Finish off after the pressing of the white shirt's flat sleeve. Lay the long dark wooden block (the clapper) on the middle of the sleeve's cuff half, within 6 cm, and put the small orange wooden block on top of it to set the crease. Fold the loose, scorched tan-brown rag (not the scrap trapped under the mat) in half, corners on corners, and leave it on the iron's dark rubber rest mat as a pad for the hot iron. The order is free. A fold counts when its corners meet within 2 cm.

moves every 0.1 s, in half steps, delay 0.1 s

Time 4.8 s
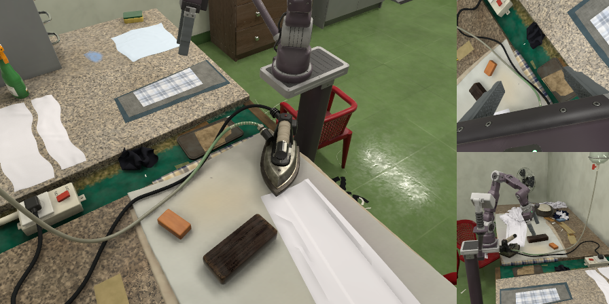C548 R462630463475592469483527595110e532551459

hold
R503502492496498500500
R506506483492498501500
R510512463486496502500
R517518444477492503500
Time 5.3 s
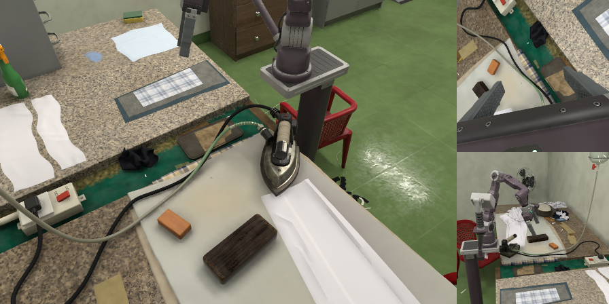C548 R463631461475590465482531593110e532550460

R525526424475488505500
R531532411477486505500
R534536401485484508500
R534536399493482511500
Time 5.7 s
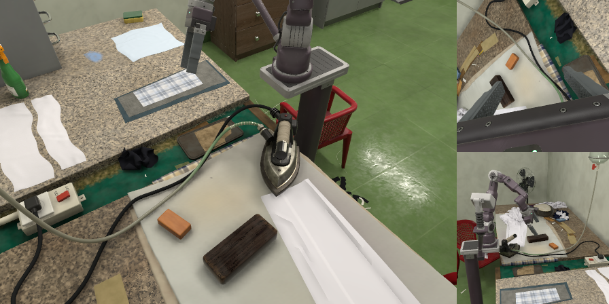C548 R468637444475583449472544585110e534549464

R536538400498482514500
R534540403504482515500e512504481
R534540403508480517500e507504489
R534538401510480519500e502506484
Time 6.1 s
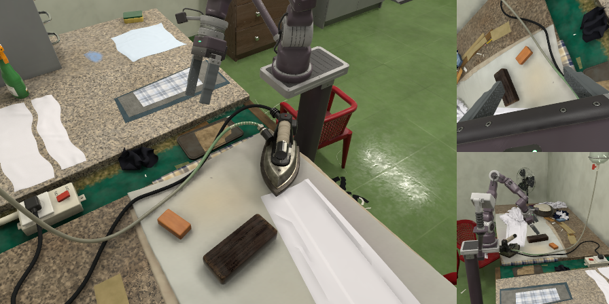C548 R475646420474581447455538581110e537550458

R534538403510480521500e501510474
R534538403510480521500e498514464
R534540401510482521500e497520455
R532538401509484523500
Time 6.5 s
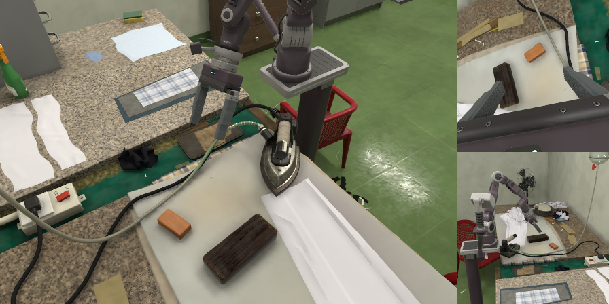C548 R481654403470581449441526577110e537552453

R534540403509486523500e508532436
R535544405508486521500e508538434
R535548407508490517500e500542436
R537552412507494513500e485544440
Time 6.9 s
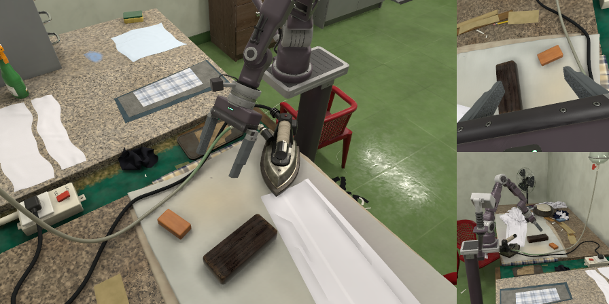C548 R488664383462579453431510572110e538559440

R540560418507498507500
R545568427508502503500
R546572437508504501500
R542572449508506497500
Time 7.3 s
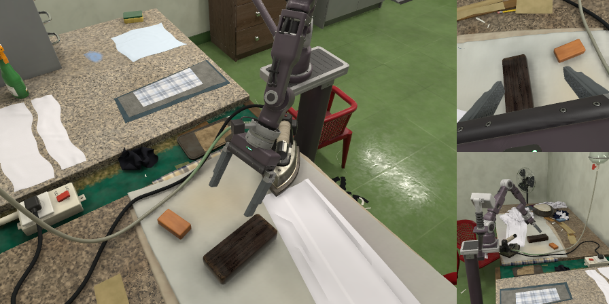C548 R496677367458580458431502573110e534570427

R535562462507506495500
R525544473504504496500
R514524484502502498500
hold
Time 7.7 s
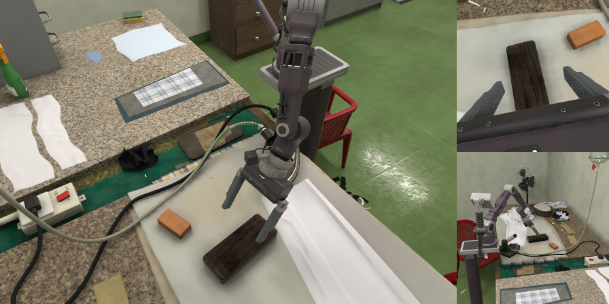C548 R502689360458583464434499575110e533581417

hold
hold
hold
R500502500
R499516494
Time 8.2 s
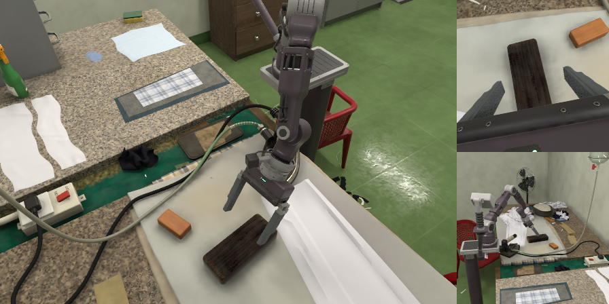C548 R503689360458583464434499575110e533582417

R495532487
R494546481498498500500
R495554477
R494550479500498500500
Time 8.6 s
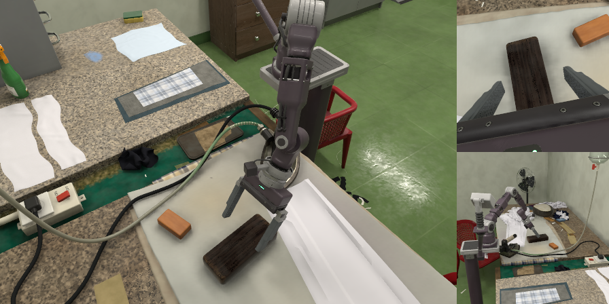C548 R502697357459583463434500575110e533590412

R494540483500498500500
R493532487
R493526491
R495514495
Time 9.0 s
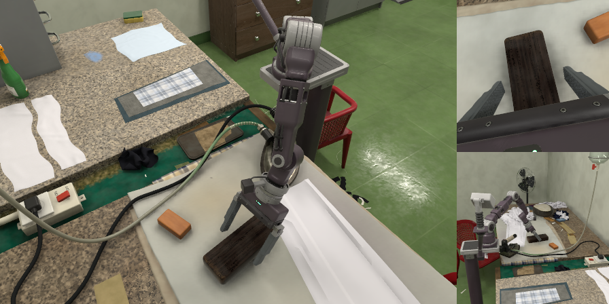C548 R500705353459583463433500575110e532597408

hold
hold
R500500500500500500460
R500500500500500500460
R500500500500500500460
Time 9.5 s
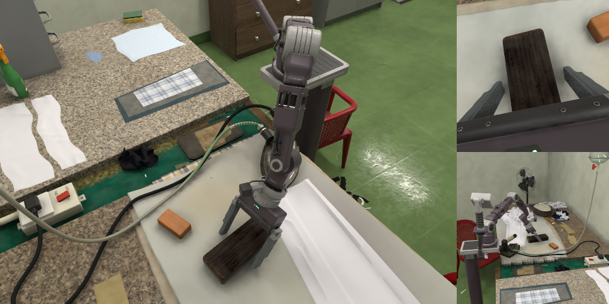C548 R500706353459583463433500575110e532597408

hold
R500500500500500500460
R500500500500500500490
R500496500500500500490
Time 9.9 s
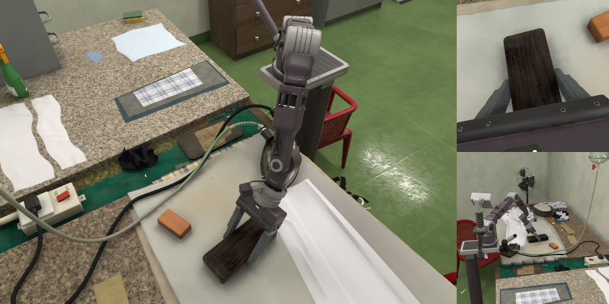C548 R500706353459583463433500574077e532597408

R500482500500500500490
R502464500
R510448503
R515440506
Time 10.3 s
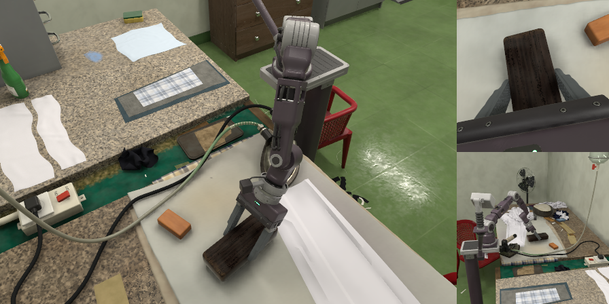C548 R500701353459583463433500574077e531595409

R517448506
R514464504
R508482503
hold
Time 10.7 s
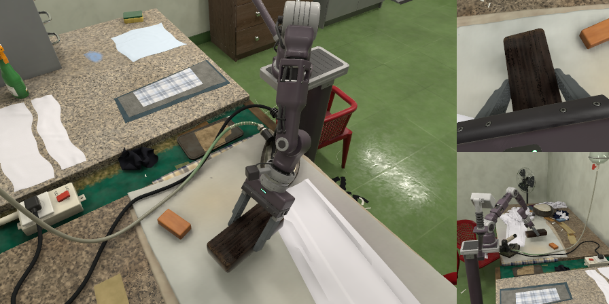C548 R503692354459583463433500574077e531587414

hold
hold
R508496503500492500500
R519494506500484502500
R533492510500476502500
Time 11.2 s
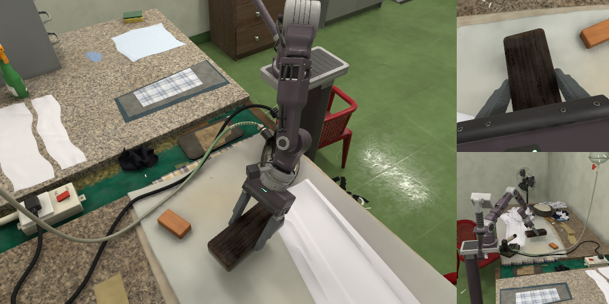C548 R504692355461583461430500572077e533585415

R543490515500470500500
R546490518502464500500
R548490520502462500500e535480512
R548494522502464500500
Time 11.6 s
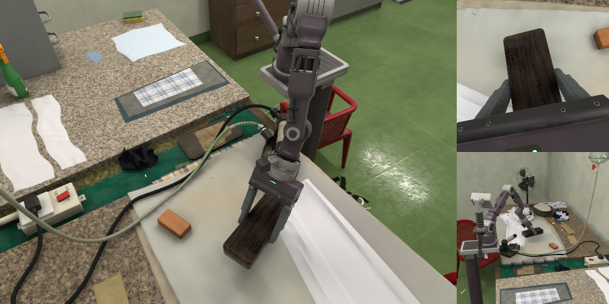C548 R512691357469583454417500556077e538581416

R548496522500464500500e472484515
R548498518500462502500
R551498514498460500500
R548504518500462500500
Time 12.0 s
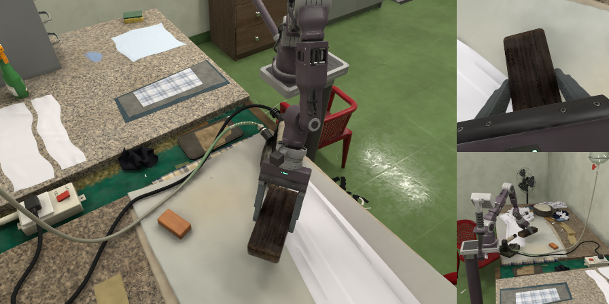C548 R522690361482583448405500531077e535578419

R548504520500462500500
R548508520500462500500
R546510520500462498500
R546514520500462498500
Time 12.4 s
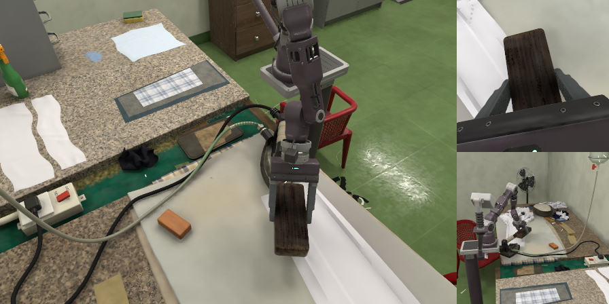C548 R533691365497583445400499503077e527578421

R546514522500460500500
R544516521500462500500
R540516519500464500500
R531516514500472500500
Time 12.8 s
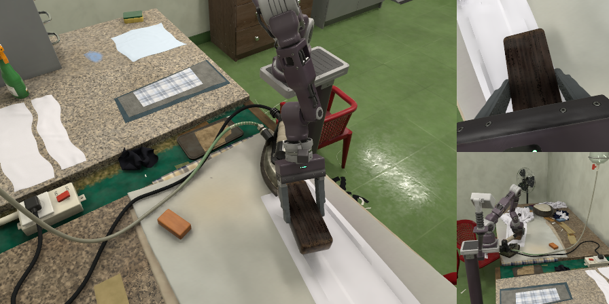C548 R544695369515583447404500472077e519582420

R521518511500482500500
R513524508500492500500
R507530505
R504532502
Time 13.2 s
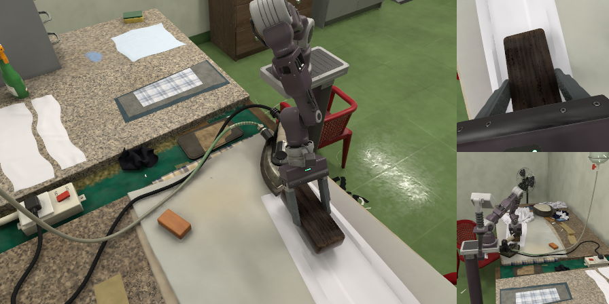C548 R548699371521583449408499461077e517586418

R500530502500500498526
R500518502
R500504500500500500500
hold
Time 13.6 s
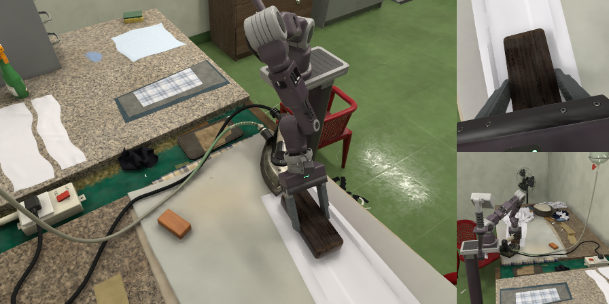C548 R548705371522583449408500461090e515592416

hold
hold
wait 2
R498478504
R497452506
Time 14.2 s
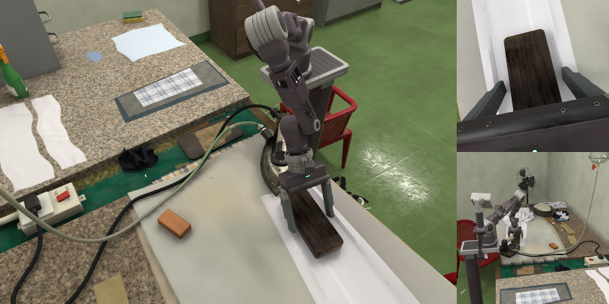C548 R548705371522583449408500461103e515592416

R495424505e523424541
R487414507502502500500e528414554
R457436507504514500500e514434548
R425468507506526501500e498462534
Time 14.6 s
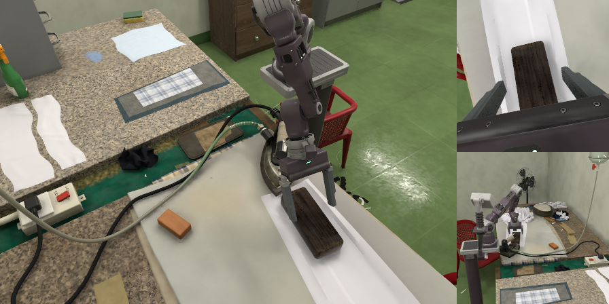C548 R547691372521583449408500461103e519578424

R403494505506534501500e485484520
R395502506506536501503
R397506506504538502500
R395506506504538502500
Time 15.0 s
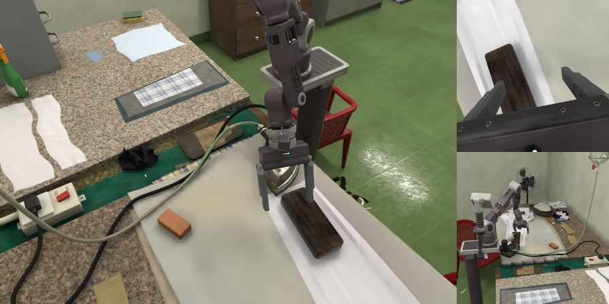C548 R529687374510585449402501482103e516573429

R395506506502538500500
R393504505502538500500
R395504506500538502500
R393504505500538502500
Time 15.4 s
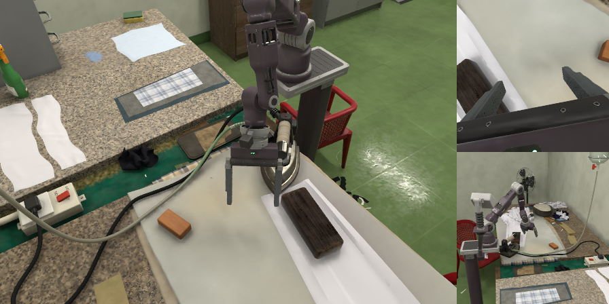C548 R506688375497586450400502510106e511573431

R390506507498538502500
R388504507498538504503
R384504508498538504500
R388504507496536504500
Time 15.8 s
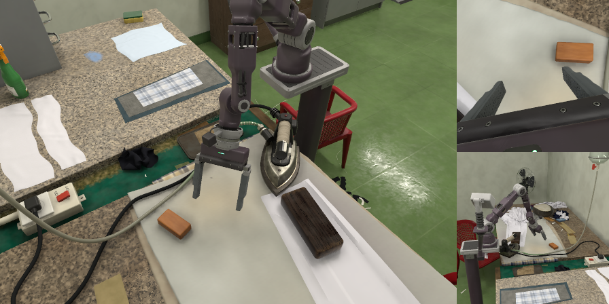C548 R483689377482586452407501536106e506576432

R399504506495532505500
R417502504495526505500
R443500503497518506500
R468500502498510504500
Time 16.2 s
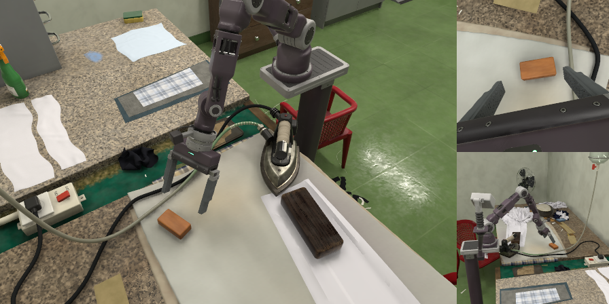C548 R463690379470584455418501557109e503580430

R488500501
hold
hold
hold
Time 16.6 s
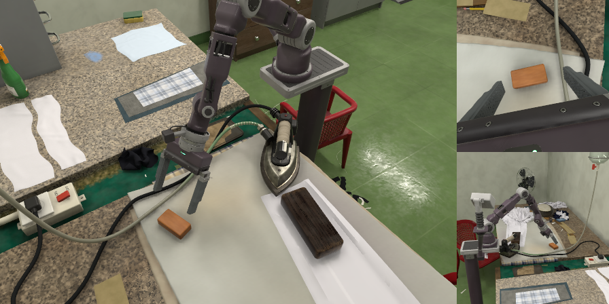C548 R458690379466583455420500560109e502581430

R503512488
R503528476
R499546472
R495554475
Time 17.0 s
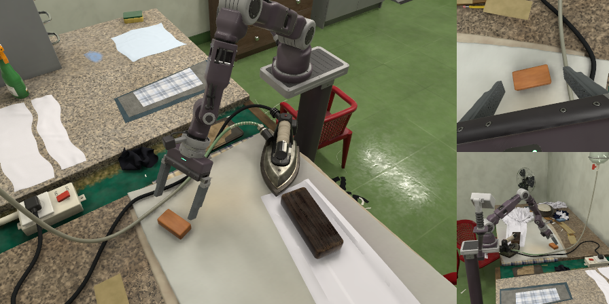C548 R458694376466583455420500560109e502584428

R492552481
R491544487
R491534489
R493526489
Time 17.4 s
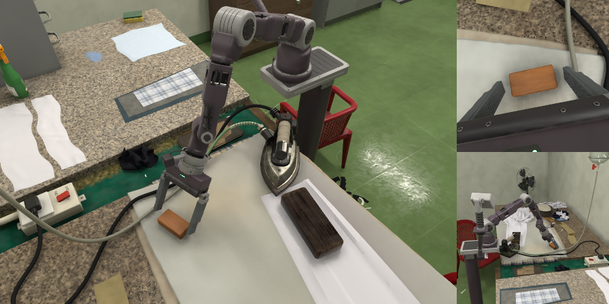C548 R457705372466583456420500560109e499594423

R497514494
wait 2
R500500500500500500460
R500500500500500500460
R500500500500500500460
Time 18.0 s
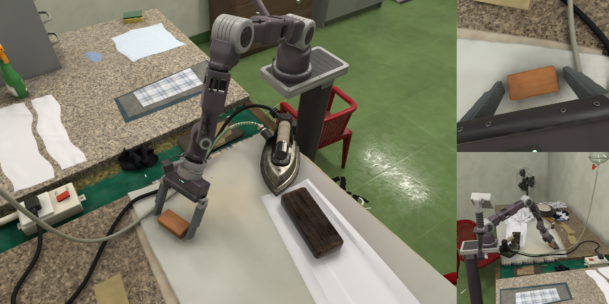C548 R456707371466583455420500560109e498597422

hold
R500500500500500500460
R500500500500498500490
R500498500500498500490
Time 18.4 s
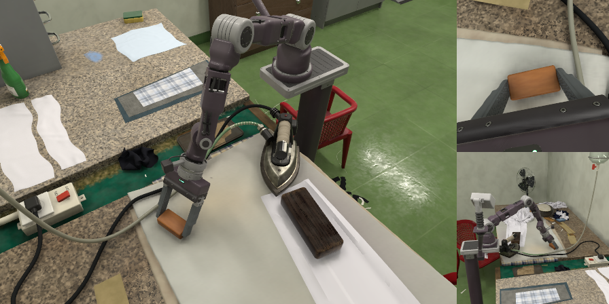C548 R456707371466583455420500560084e498597422

R500482500500500500490
R502464500
R508450501
R516444500
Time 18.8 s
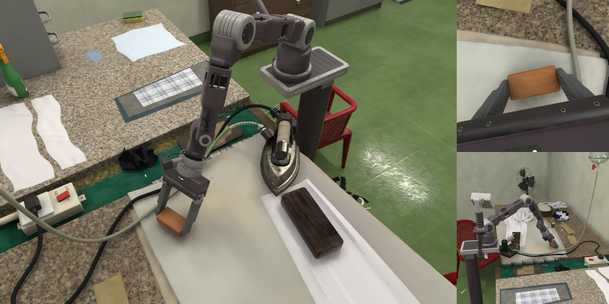C548 R456704371467583455420500560084e499595423

R518452498
R514468500
R508484499
hold
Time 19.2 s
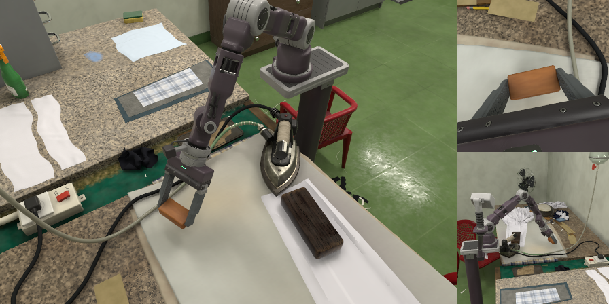C548 R459694371467583455420500560084e506587423

hold
hold
R520494500500494500500
R542488501500484500500
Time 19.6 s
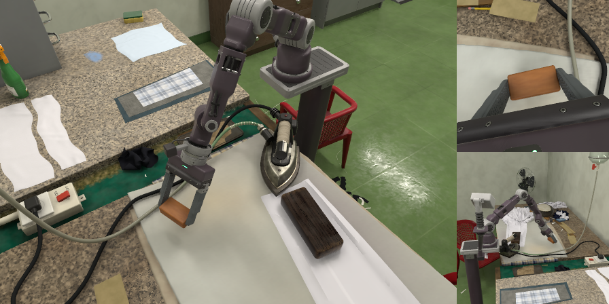C548 R460693371467583455420500560084e507586423

R568482500500476500500
R591478499500468500500e501464528
R603476500500464498500e507464527
R607476501500464498500
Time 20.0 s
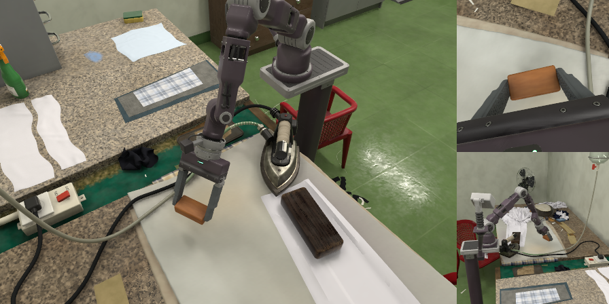C548 R476689371475583450410499543084e507578429

R609478501500462498500
R611482499500462498500
R609488501500462498500
R611494501500462498500
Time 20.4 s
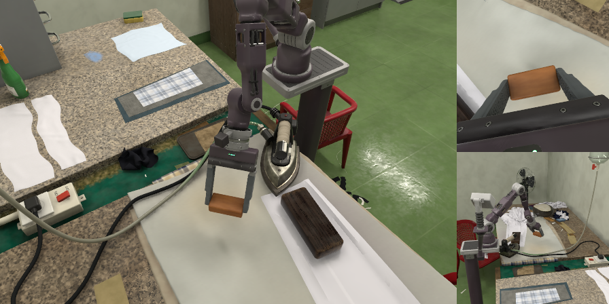C548 R498685371489583445402500518084e510573432

R611498501500462498500
R613504501500462498500
R610508503500462500500
R610514503500462500500
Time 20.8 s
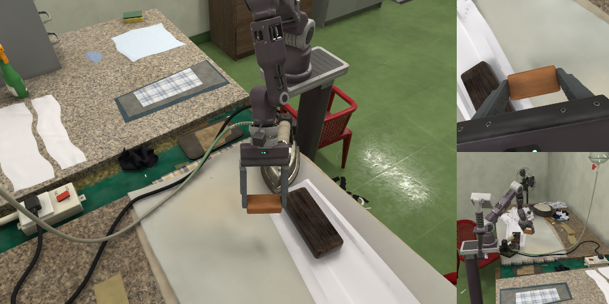C548 R519685371503583444400500494084e513572431

R608516505500462498500
R600516504500466498500
R576516503500474498500e519516476
R550522502500482498500e511520479
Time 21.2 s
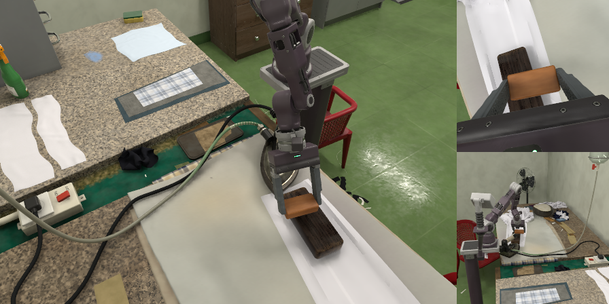C548 R541688371517583447405499469084e517575426

R526528501500490498500
R512532501
R504530500
R500528500500500500526
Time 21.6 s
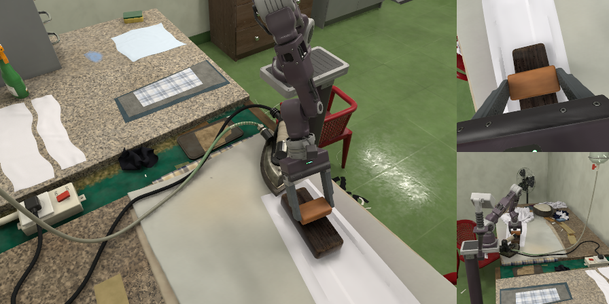C548 R548693371522583449408500460084e518580422

R498518500
hold
hold
hold
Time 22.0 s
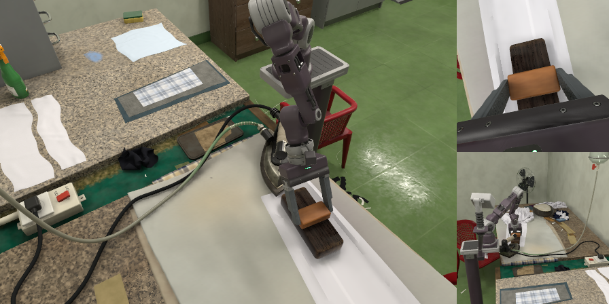C548 R548697371522583449408500460086e516584420

hold
hold
hold
R500478504
R497452506
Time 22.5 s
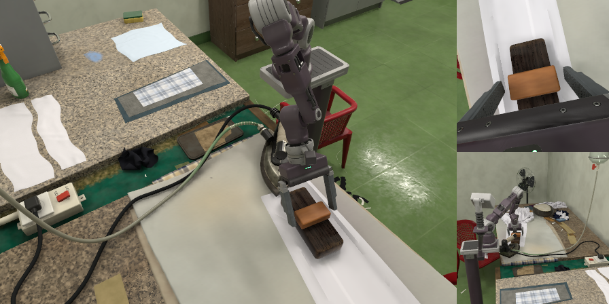C548 R548697371522583449408500460110e517584420

R487430511500504500500
R472422519504508498500
R442438533508516497500
R416460544513524495500
